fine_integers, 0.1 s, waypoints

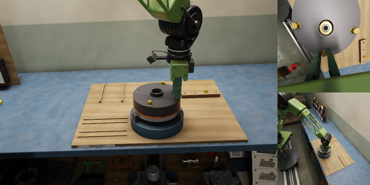R 822 -181 128, 0 0 -100, 87 49 0, 19. Base. Camera 218 -441 538, 71 48 -51, 54 -84 -4
82154,-18056,12753,-15903,-27032,5,1917,0,0,0

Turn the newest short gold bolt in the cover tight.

82134,-18067,12839,-15878,-27048,2,1917,1,3,-1
